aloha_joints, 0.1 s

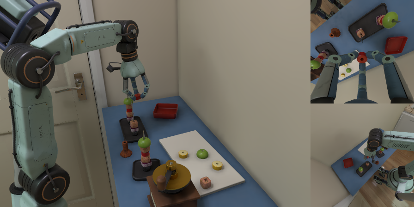R joints -20 -12 92 -6 82 5, 371 100 198, 11 0 -99, 96 25 11, 22, tips 0 -19 147, 16 9 147, -16 10 147. Torso joints 84. Base. Camera -15 -738 605, 43 79 -44, 86 -51 -5
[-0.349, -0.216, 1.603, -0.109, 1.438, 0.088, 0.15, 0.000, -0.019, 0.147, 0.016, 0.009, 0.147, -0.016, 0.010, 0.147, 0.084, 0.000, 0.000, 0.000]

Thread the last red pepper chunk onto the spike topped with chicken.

[-0.412, -0.172, 1.542, -0.096, 1.559, 0.119, 0.05, 0.000, -0.014, 0.145, 0.010, 0.006, 0.144, -0.009, 0.006, 0.144, 0.084, 0.000, 0.000, 0.000]
